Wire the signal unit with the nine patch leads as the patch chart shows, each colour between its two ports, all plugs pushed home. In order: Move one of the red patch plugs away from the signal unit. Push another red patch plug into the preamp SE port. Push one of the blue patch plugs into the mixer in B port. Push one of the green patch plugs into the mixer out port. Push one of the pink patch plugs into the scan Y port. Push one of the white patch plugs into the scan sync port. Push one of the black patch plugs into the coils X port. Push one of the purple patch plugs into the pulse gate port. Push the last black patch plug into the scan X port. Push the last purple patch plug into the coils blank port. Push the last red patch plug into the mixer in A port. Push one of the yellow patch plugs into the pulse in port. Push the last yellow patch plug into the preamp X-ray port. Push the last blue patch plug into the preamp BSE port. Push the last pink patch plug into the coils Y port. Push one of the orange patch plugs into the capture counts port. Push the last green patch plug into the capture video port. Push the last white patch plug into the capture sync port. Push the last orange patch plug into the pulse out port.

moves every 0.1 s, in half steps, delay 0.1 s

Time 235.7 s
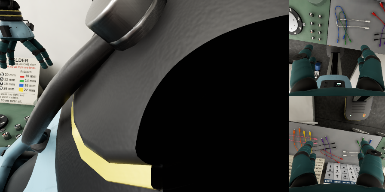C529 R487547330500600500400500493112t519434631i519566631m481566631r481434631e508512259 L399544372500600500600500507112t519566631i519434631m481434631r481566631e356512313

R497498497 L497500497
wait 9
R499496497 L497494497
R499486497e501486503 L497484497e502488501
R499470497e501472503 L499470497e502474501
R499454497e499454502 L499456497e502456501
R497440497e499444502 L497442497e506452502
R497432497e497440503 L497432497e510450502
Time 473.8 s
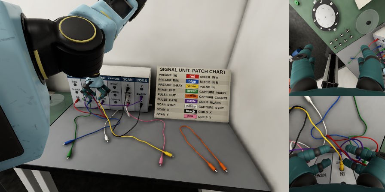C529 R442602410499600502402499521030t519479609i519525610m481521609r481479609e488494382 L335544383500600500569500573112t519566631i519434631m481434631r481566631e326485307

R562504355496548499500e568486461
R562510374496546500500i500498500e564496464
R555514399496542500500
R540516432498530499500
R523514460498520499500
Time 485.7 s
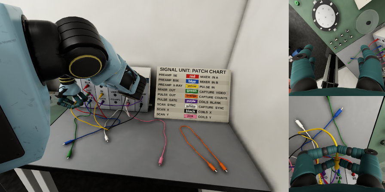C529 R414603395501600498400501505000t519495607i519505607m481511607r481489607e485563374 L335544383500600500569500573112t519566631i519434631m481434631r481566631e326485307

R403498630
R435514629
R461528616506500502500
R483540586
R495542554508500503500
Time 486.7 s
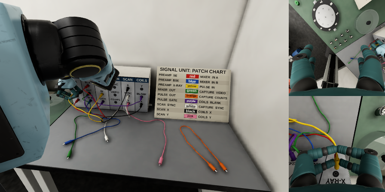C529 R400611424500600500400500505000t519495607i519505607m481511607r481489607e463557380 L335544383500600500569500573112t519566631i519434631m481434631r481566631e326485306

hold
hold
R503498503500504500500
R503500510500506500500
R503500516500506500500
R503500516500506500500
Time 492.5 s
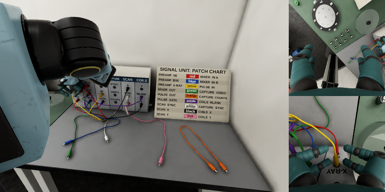C529 R401607430500600500400500509027t519478609i519521609m481521610r481479609e461554381 L335544383500600500569500573112t519566631i519434631m481434631r481566631e326485306

R507476417501450498500
R511490402501422498500
R516504399499402497500
R520514399497390497500
R527522399497386497500
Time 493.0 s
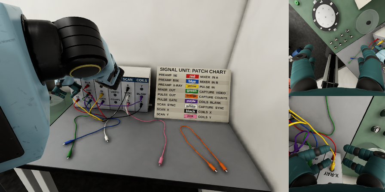C529 R402604416501600502404501473026t519479609i519521609m481521610r481479609e470557380 L335544383500600500569500573112t519566631i519434631m481434631r481566631e326485306

R533528395497386497500
R538534392497388497500
R542538392497390497500
R546542393497392497500
R550548395495392496500
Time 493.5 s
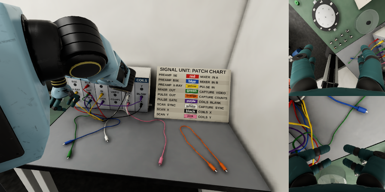C529 R409610393501600503459503409026t519479609i519521609m481521610r481479609e485559376 L335544383500600500569500573112t519566631i519434631m481434631r481566631e326485307

R552552400495390496500
R552556411496390494500
R549558420498390495500
R540556438497402497500
R530552454497416497500
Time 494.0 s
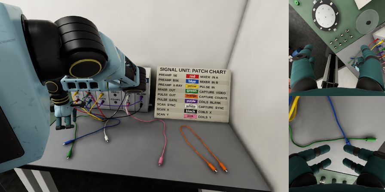C529 R418620376502600502527502404026t519479609i519521609m481521610r481479609e493558374 L335544383500600500569500573112t519566631i519434631m481434631r481566631e326485307

R519540473496442499500
R510528485498466499500
R505516493
hold
hold
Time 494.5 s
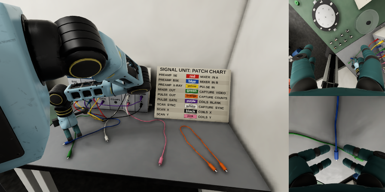C529 R422628370503600502563500423026t519479609i519521609m481521610r481479609e496558373 L335544383500600500569500573112t519566631i519434631m481434631r481566631e326485307

hold
R501498498
hold
R500502500
R500510500
R499520502
R500530500500498500500
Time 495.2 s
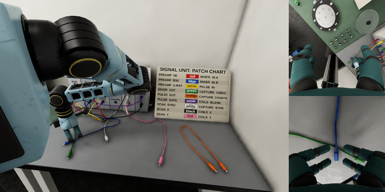C529 R423630370503600502563500423026t519479609i519521609m481521610r481479609e496558373 L335544383500600500569500573112t519566631i519434631m481434631r481566631e326485307

R500532500
R501530498
R501524498
R501516498
R501510498
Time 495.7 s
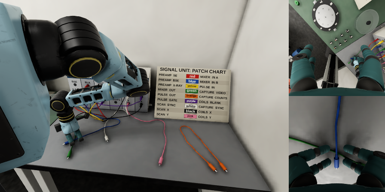C529 R423636370503600502564499423026t519479609i519521609m481521610r481479609e495560372 L335544383500600500569500573112t519566631i519434631m481434631r481566631e326485307

hold
hold
hold
R500504500t500505500i500495500m500496501r500505500
hold
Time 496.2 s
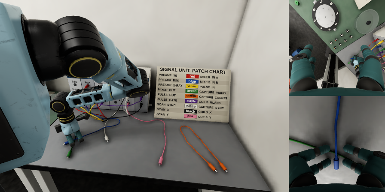C529 R423636370503600501564499423024t519480609i519520609m481520609r481480609e495560371 L335544383500600500569500573112t519566631i519434631m481434631r481566631e326485307

R500506500t500505500i500495500m500495501r500505500
Rt500505500i500495500m500496501r500505500
R500506500t500505500i500495500m500501501r500505501
R500508500t500505500i500495500r500505501
Rt500505500i500495500r500505501
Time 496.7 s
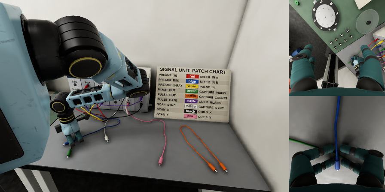C529 R423637370502600501564500423008t519489609i519512609m481517608r481488608e495560371 L335544383500600500569500573112t519566631i519434631m481434631r481566631e326485307

Rt500505500i500495500r500504501
R503508499t500505500i500495500r500504501
Rt500505500i500495500r500499501
Rt500505500i500495500
Rt500503498i500496497m500498500r500503498
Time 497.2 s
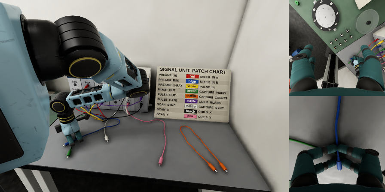C529 R422637371503600502564500423000t519494610i519508610m481518608r481491609e495560371 L335544383500600500569500573112t519566631i519434631m481434631r481566631e326485307

Rt500507494i500489491m500490495r500511493
R501506498t500511490i500483485m500484489r500517487
R501500498t500511490i500482484m500483489r500516486
R500492500r500515487
R500478500
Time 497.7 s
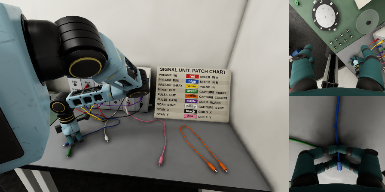C529 R423637370503600501564499423000t519496608i519507608m481516606r481494607e494561371 L335544383500600500569500573112t519566631i519434631m481434631r481566631e326485307

R501466498i500484485
R501458498
R501458496
R499468497
R501478498
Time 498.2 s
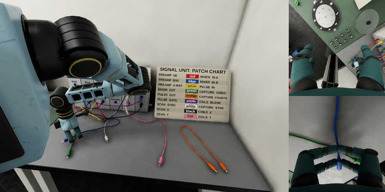C529 R423630370502600502564500423000t519496608i519507608m481515607r481494608e496559372 L335544383500600500569500573112t519566631i519434631m481434631r481566631e326485307

hold
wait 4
R499498497
hold
R496496499
R492492499
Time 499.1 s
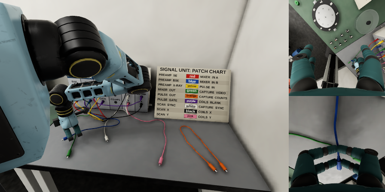C529 R423628370503600502564500423000t519496608i519507608m481515607r481494608e496558373 L335544383500600500569500573112t519566631i519434631m481434631r481566631e326485307

R477490500
R454492502
R437502504503500499500
R428516503
R437528502
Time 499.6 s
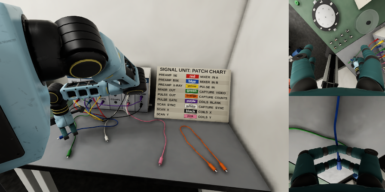C529 R417627371503600502564499423000t519496608i519506608m481515607r481494608e490560374 L335544383500600500569500573112t519566631i519434631m481434631r481566631e326485307

R455536500
R475534499
R490524498
R496514499
hold
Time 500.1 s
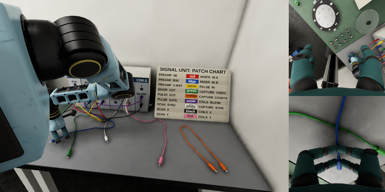C529 R408634372504600503564500423000t519496608i519506608m481515607r481494608e481564373 L335544383500600500569500573112t519566631i519434631m481434631r481566631e326485307

hold
R501500498
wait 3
R501496498i500484486
Rt500505494i500489490m500488492r500510490
Rt500494499i500502497m500497498r500497497
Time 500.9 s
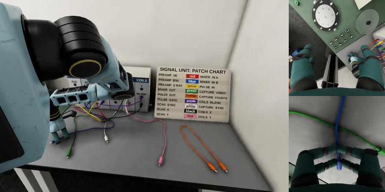C529 R408635372503600503564500423000t519496608i519506608m481515607r481494608e481565373 L335544383500600500569500573112t519566631i519434631m481434631r481566631e326485307

R501496498t500488501i500513501m500504502r500487501
R501494498t500485502i500515502m500506502r500486501
Rt500488502i500514502m500507503r500488502
R501492498t500494501i500506501m500504502r500494501
R501490498t500499500m500501500r500498500
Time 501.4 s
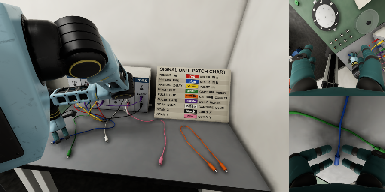C529 R408634372503600503564500423026t519479609i519521609m481521609r481479609e481564373 L335544383500600500569500573112t519566631i519434631m481434631r481566631e326485307

R501484498
R501478498r500501500
R501478498
R501480498
R501486498
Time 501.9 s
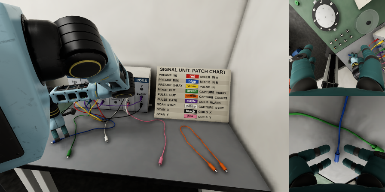C529 R408630372503600503564500423026t519479609i519522609m481521609r481479609e481563374 L335544383500600500569500573112t519566631i519434631m481434631r481566631e326485307

hold
hold
hold
hold
R501500498500506500500t500505500i500495500m500495500r500505500
R503502497499512502500
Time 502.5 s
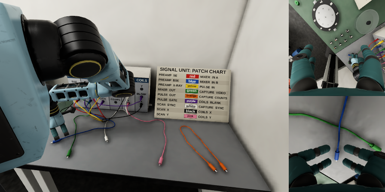C529 R408629372503600503564500423026t519479609i519522609m481521609r481479609e481563374 L335544383500600500569500573112t519566631i519434631m481434631r481566631e326485307

R503508497499516502500t500505500i500495500m500495500r500505500
R506514496499518502500t500501500i500499500m500499500r500501500
R503524497500514500500t500504498i500494497m500495497r500505497
R503530497500510500500t500501500i500499500m500499500r500501500
R501530496t500503498i500495497m500495497r500505497
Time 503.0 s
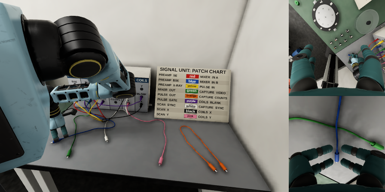C529 R408631372503600502556500417015t519485609i519516609m481515608r481485609e482564373 L335544383500600500569500573112t519566631i519434631m481434631r481566631e326485307

R501526498t500499501i500501501m500501501r500499501
R501520498t500500501i500500501m500500501r500499501
R501516498m500501502
hold
hold
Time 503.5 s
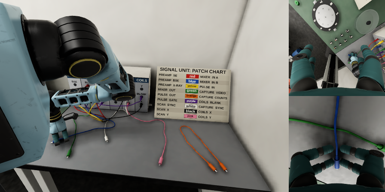C529 R408636372503600502554500416012t519486609i519514609m481514608r481486608e482566372 L335544383500600500569500573112t519566631i519434631m481434631r481566631e326485307

Rr500500501
hold
Rm500501501
hold
Rt500505500i500495500m500496501r500504501
hold
R501504498t500505500i500495500m500501501r500499501
